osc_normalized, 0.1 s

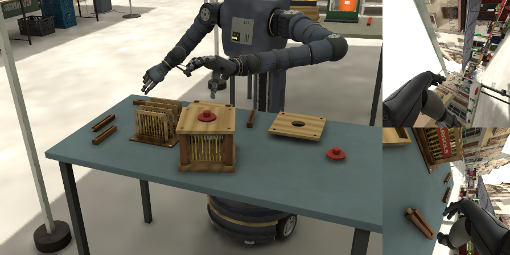R 455 -301 92, 24 -60 -76, 94 33 4, 41, tips 15 19 124, 24 75 125, 6 75 125, -10 40 66, -21 39 60. L 712 300 333, 90 20 -40, -44 52 -73, 96, tips 15 12 123, 21 -106 124, 4 -106 125, -13 -107 122, -28 -104 102. Base. Camera 1598 1164 783, -62 -65 -44, -70 71 -5

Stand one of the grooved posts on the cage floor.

[-0.010, -0.014, -0.045, -0.039, 0.001, 0.006, 0.13, 0.000, 0.000, 0.000, 0.000, 0.000, 0.000, 0.000, 0.000, 0.000, 0.000, 0.000, 0.000, 0.000, 0.000, 0.000, 0.000, 0.000, 0.000, 0.000, 0.000, 0.000, -1.00, 0.000, 0.000, 0.000, 0.000, 0.000, 0.000, 0.000, 0.000, 0.000, 0.000, 0.000, 0.000, 0.000, 0.000, 0.000, 0.000, 0.000, 0.000]
